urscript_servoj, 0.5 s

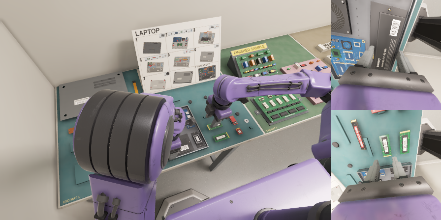R joints 98 51 81 125 -56 -102 14, 400 -144 71, 1 0 -100, -100 -1 -1, 37. L joints 155 -10 31 125 3 -36 136, 350 63 43, -5 0 -100, -100 0 5, 64. Torso joints 722. Base. Camera 123 174 712, 50 -19 -84, -33 -95 2
servoj([1.7097, 0.8977, 1.4110, 2.1800, -0.9853, -1.7758, 0.2438]) # right
rq_move(154) # right
servoj([2.6993, -0.1755, 0.5335, 2.1752, 0.0597, -0.6314, 2.3751]) # left
rq_move(80) # left
set_torso([0.722])
set_base([0.000, 0.000, 0.0000])

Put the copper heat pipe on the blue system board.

servoj([1.6598, 1.0863, 1.3460, 2.4265, -1.1226, -1.7355, 0.2925]) # right
servoj([2.7158, -0.0688, 0.4136, 2.1683, 0.0266, -0.7009, 2.2877]) # left
rq_move(189) # left
set_base([0.000, 0.000, -0.0001])
